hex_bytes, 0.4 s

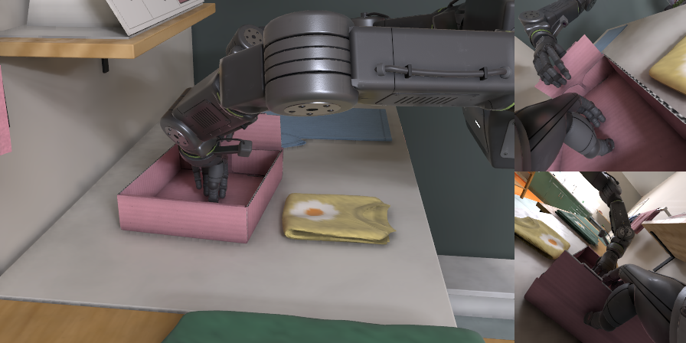R -46 346 1064, -7 96 -28, -23 -29 -93, 62, tips 14 14 105, 17 89 104, 4 90 105, -10 90 102, -24 88 85. L -71 413 929, 1 100 6, -12 6 -99, 28, tips 13 -19 104, 17 -60 105, 4 -60 105, -10 -60 103, -23 -62 91. Base. Camera 429, 0 37 93, 100 1 0

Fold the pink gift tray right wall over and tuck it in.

80183C81C8468047FF446800800800800800800800800800800800800800800800800800800800800800A54800800800800800800800800800800800800800800800800800800
